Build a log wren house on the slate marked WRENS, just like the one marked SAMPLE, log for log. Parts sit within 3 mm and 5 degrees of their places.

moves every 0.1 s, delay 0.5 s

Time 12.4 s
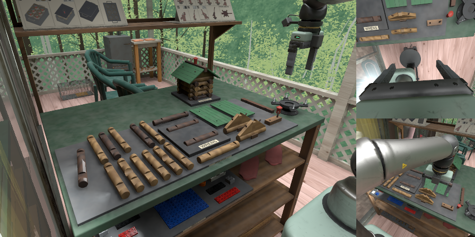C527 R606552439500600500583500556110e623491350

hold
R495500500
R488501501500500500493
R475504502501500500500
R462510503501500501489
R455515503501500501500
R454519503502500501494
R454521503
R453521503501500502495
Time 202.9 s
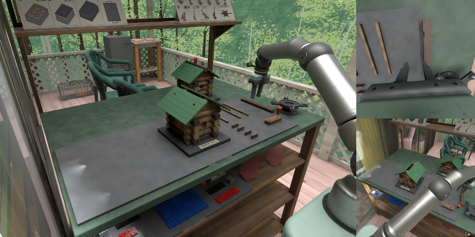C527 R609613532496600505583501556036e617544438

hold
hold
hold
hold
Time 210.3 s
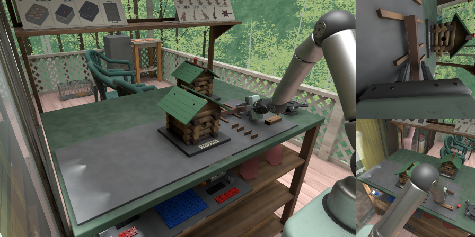C527 R577619508454544577479410539030e611516416

hold
R501498496
R503496493
R506493490
R508491489
R506485490
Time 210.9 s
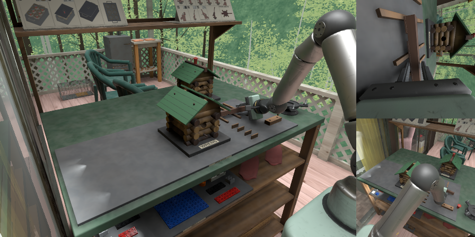C527 R577619508454544577480410539030e611516416

R504480493499500500500
R502483498496500498500
R500490502492500496500
R499495504488500493500
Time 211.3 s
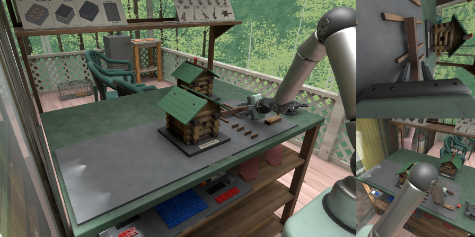C527 R580616504454544577480410539030e613512412

R500496504486500492500
R501498503489501493500
R501498503493501495500
R499500501494500497500
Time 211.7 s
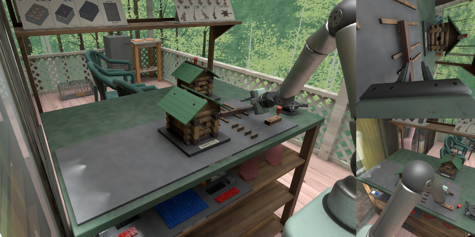C527 R580610503455550574477414545030e615507406

R501500501495500498500
R501502503496501497500e533508510
R500501503496500496500e548515514
R501497503492500495500
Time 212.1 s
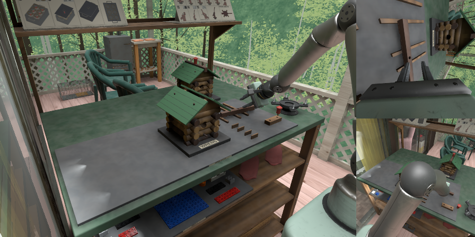C527 R580608504462566565469425558030e620506404

R500493502488500494500e549528519
R500493504485500492500e525524519
R497495503484500491500e507521521
R500497503484501491500
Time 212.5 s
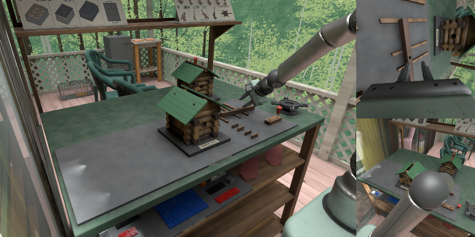C527 R581609505466572560466431564030e635510408

R501497503484501491500
R500499503484501491500
R501501503484501491500
R501502503484501491500
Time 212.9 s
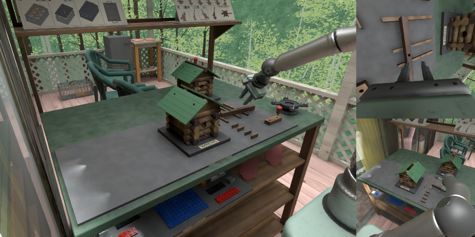C527 R581606507475587543460450577030e649520417

R501504503485501491500
R501505503488500492500
R500503501491500494500
R500502500495500497500
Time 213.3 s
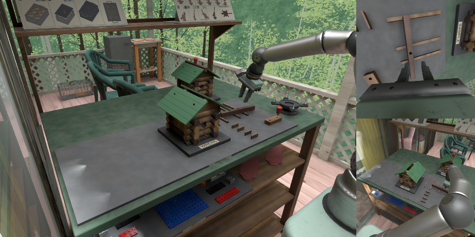C527 R581605508488597520456476586030e642528426

hold
hold
hold
hold
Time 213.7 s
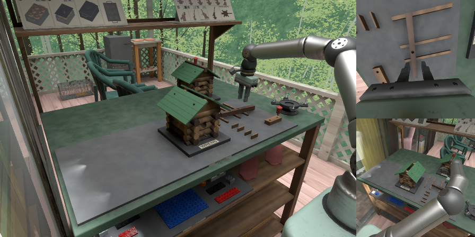C527 R581607509499600500454499589030e632536434

hold
hold
R501506499500501499500
R501513498
R501519498
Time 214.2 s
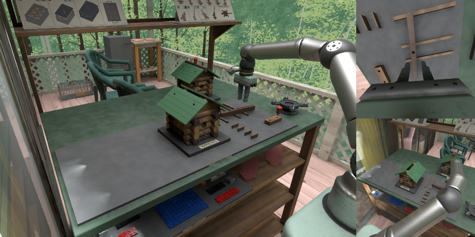C527 R582607509500600500454500589030e632537434

R501521498
R501518499
R500513499
R500507500
Re503504502
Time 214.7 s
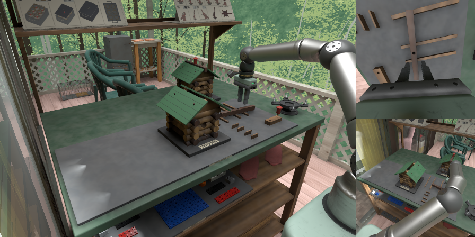C527 R582613508501600500455500589030e632538435

hold
R501500500500501500480
hold
hold
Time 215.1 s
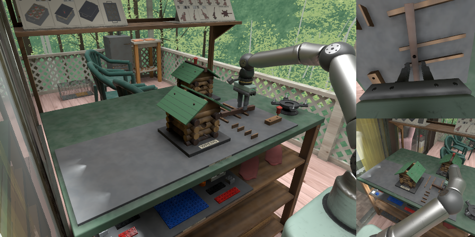C527 R582618508501600500455500589030e632540436

hold
hold
hold
R499491500
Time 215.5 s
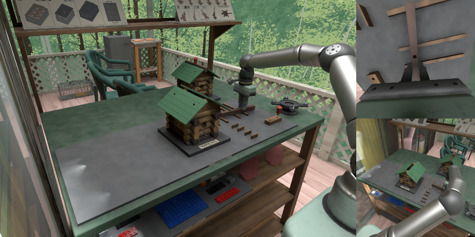C527 R582618508501600500456500590017e633540436

R499481500
R497467498500501500500
R495457494499504500500
R488454488500508500500
R482459483500512500500
R477467478500515500500
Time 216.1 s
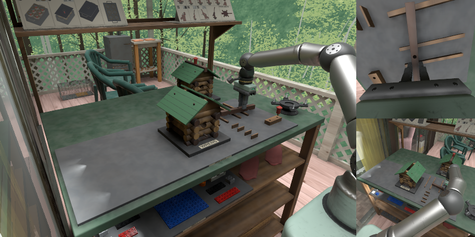C527 R582614508501600500456500590017e633539435

R474474475500517500500e490483487
R473479474500518500500
R472481474499518500500
R472480473499518500500
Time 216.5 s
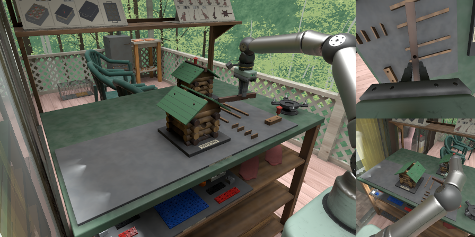C527 R577595503500600500467500594017e629530430

R473480474500518500500
R473480475500518500500
R472480474500518500500
R472480474500518500500
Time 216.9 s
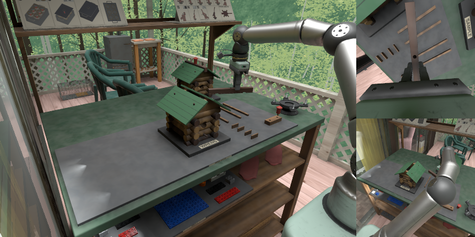C527 R565585492501600500493500600017e624522423

R473480474500518500500
R473482474500518501500e487492489
R473485474500518501500e487493490
R473488474500518500500e485494490
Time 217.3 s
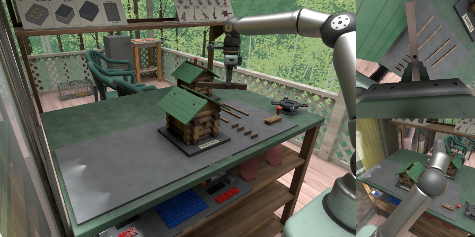C527 R551575478501600500525500597017e617516417

R472493474500518500500
R472498474500518500500
R473503474500518500500
R473508475500518500500
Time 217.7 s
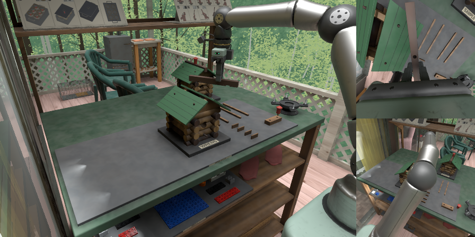C527 R539568467500600500551500586017e610512411

R475510476500517501500
R480509482500513501500
R488507488500508500500
R494504494
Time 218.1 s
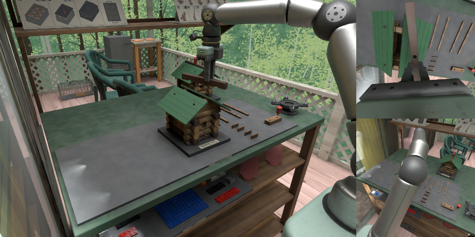C527 R528567457501600500570500571017e603510407

hold
hold
hold
hold
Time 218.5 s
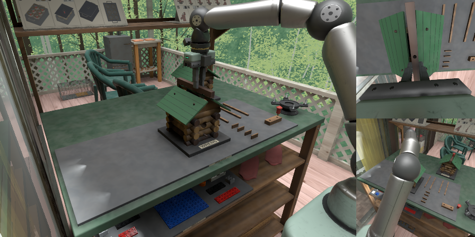C527 R520571448501600499583500556017e598510404

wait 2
R501503500
R502505500
R501505500
R500504500
R500504500
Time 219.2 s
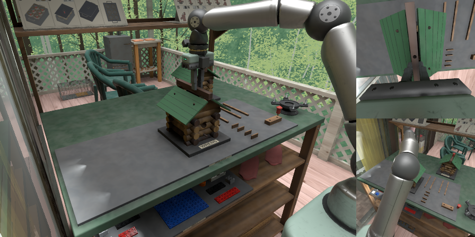C527 R519571448501600499583500555017e598510404

R501503500
R500502500
hold
hold
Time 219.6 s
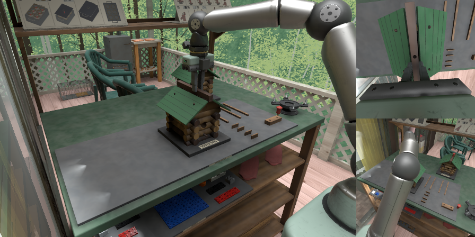C527 R520573448501600499583500555017e598510404

hold
R500503500
R500506500
hold
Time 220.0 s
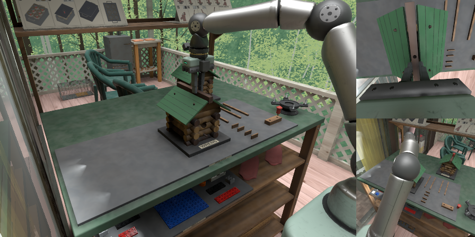C527 R520574448501600499583500555017e598510404

hold
hold
R500501500500500500510
hold
hold
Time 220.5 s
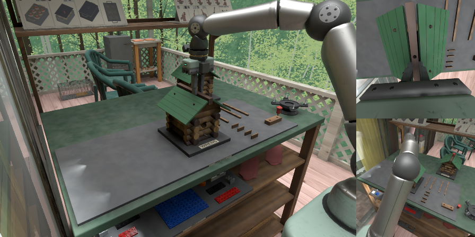C527 R520576448501600499583500555017e598510405

hold
hold
hold
R501492500e502500501
R502484501e503499499
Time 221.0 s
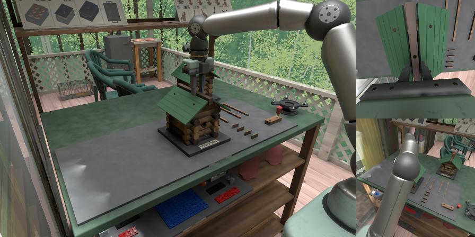C527 R520576448501600499583500555027e598510405

R506483503501500500500e505497497
R511487506501500501500
R523497512502500501500
R534509517502500501503
R541514521503500502500
R545516523503500503500
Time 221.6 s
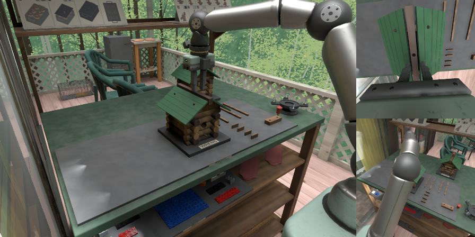C527 R521571449501600500583500555027e599509404

R546516523503500502500
R546516523503500502504
R546516523503500502500e524495495
R546516523503500502500e523497497
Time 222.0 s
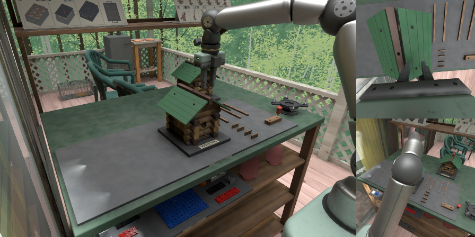C527 R534573456498600504583500555030e609505401

R545516523503500502500e520498497
R546516523504500502500e519500497
R546516524504500502500
R546516523503500502504
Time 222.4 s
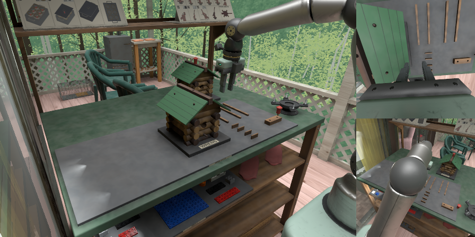C527 R555580466494600508583500555034e619502397

R546516523503500502500
R546516523504500502500
R546517523504500502500
R545516523503500502503e525509510
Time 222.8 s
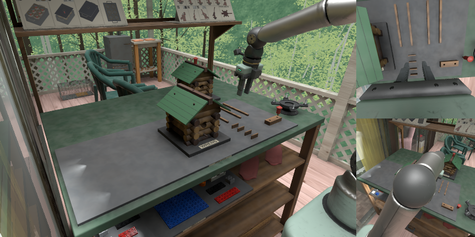C527 R578588478490599514583500555034e628502397

R546516524503500502500e527512511
R546516523503500502500
R544516522503500502500
R542515521504500502500
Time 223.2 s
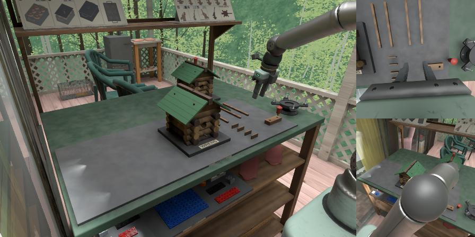C527 R596595486487597519583500556038e637504399

R532512516
R520508510502500501500
R509504505
hold
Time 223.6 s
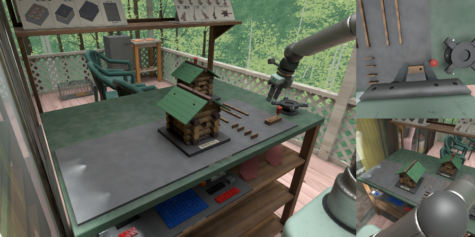C527 R616602497484596523583501556041e648510404

hold
hold
R500500500
hold
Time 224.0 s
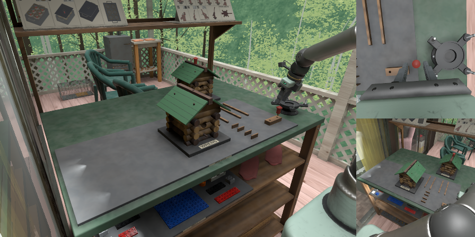C527 R626606502482595525583501556041e654514406

hold
R499506500
R498512499
R498516500499500500500
R499517499
R500516500
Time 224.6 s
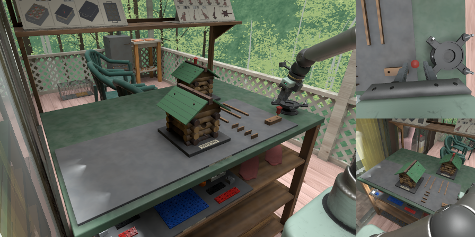C527 R626606502482595526583500556041e654513406

R500512500
R500507500
hold
hold
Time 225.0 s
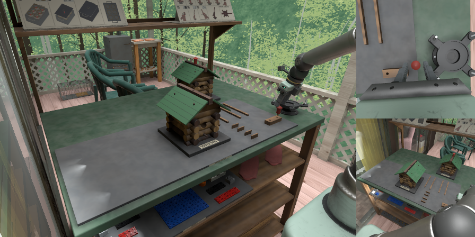C527 R625612502482595525583501556041e654516408

R500500500500500500477
hold
hold
hold
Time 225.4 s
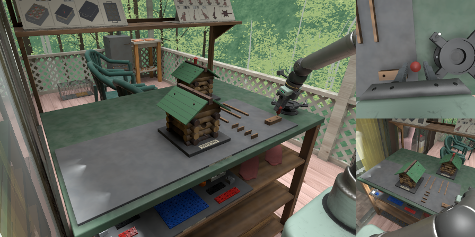C527 R625616502483595525583501556041e654517410

hold
hold
R500492500
R499484499
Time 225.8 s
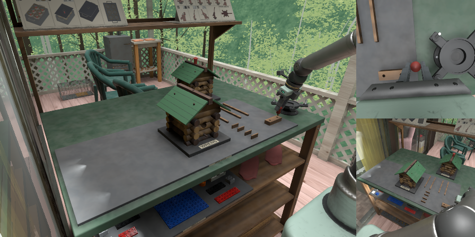C527 R625616502483595525583501556027e654517410

R494478497e497492491
R487476495e494490490
R477478490e487487489
R466480485e482485488
R460480483e480484487
R458480482e479485487
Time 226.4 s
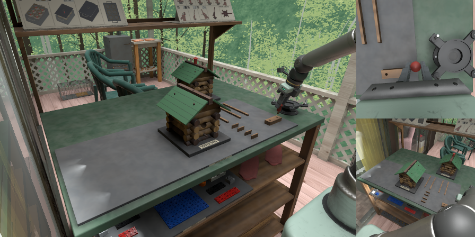C527 R624610501482595525583501556027e653514407

R458480482e478487487
R458480482e479488487
R457480481e480489487
R457481481500500500500e481491488
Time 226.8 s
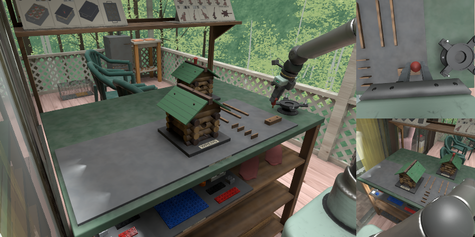C527 R611600495483595525583500556027e646508402

R457480482e482492489
R457480482e482493490
R457480482e483495491
R457480481e484496493
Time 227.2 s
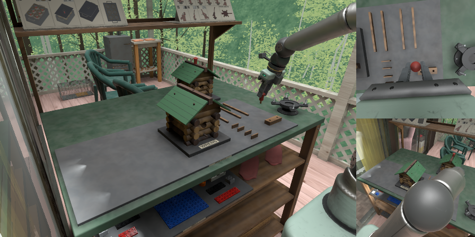C527 R589590486483595525583500556027e637502396

R458480481e485497495
R458480482
R457480482
R457479482
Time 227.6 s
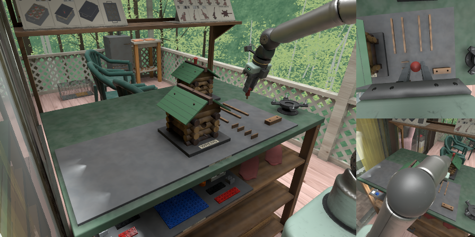C527 R573582479483595525583500556027e629499391

R457480482
R457481482
R457481482
R457481481
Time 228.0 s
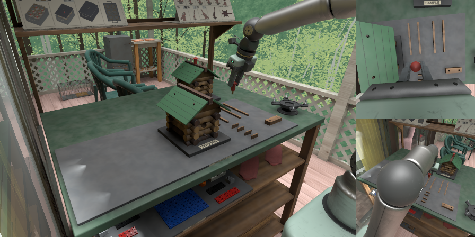C527 R551572469483595525583500556027e622498389

R458487482
R460495483e481508512
R469501487
R481504492
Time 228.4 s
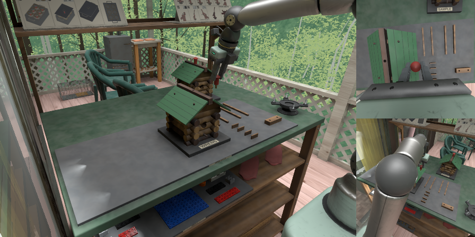C527 R534564462483595525583500556027e614499391

R491503496
hold
hold
hold
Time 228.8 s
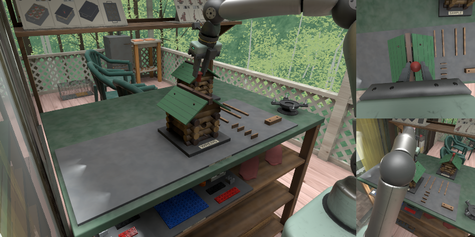C527 R518561455483595525583500556027e606502395

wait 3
R500505499
R501510499501501500500
R501510499
R501507500
hold
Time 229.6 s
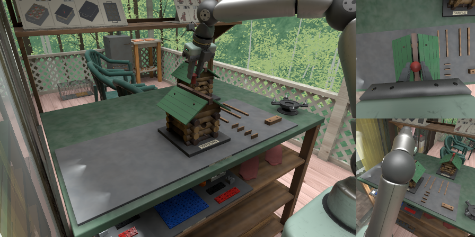C527 R516562454483595525583500556027e604503395

R500501500
hold
hold
R500503500
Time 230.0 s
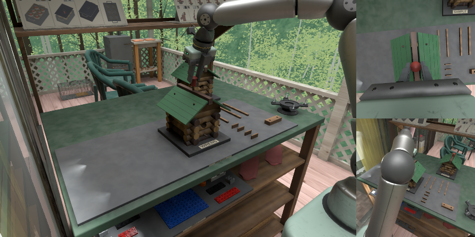C527 R516566454483595526584500555027e605502395

R500506500
R500507500
R500506500
hold
